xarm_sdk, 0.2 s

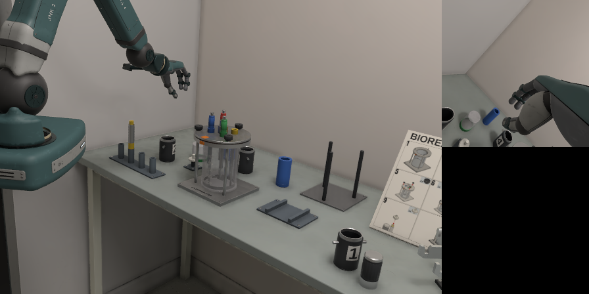R 332 497 291, 24 40 -89, 44 77 46, 28, tips 15 25 124, 24 68 125, 6 69 126. Base. Camera 533 -933 596, -4 95 -32, 100 6 7
arm.set_servo_cartesian([331.7, 497.1, 291.4, 152.3, 0.4, 150.0])
arm.set_gripper_position(248)
arm.move_thumb(15.0, 25.4, 124.4)
arm.move_index(24.2, 68.2, 125.3)
arm.move_middle(6.0, 68.5, 125.6)
base.move(0.0, 0.0, 0.0)

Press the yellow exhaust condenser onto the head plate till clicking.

arm.set_servo_cartesian([282.1, 516.3, 279.3, 155.1, 0.1, 155.0])
arm.set_gripper_position(247)
arm.move_thumb(15.0, 25.0, 124.4)
arm.move_index(24.3, 69.0, 125.3)
arm.move_middle(5.4, 69.3, 125.6)
base.move(0.2, 0.0, 0.0)
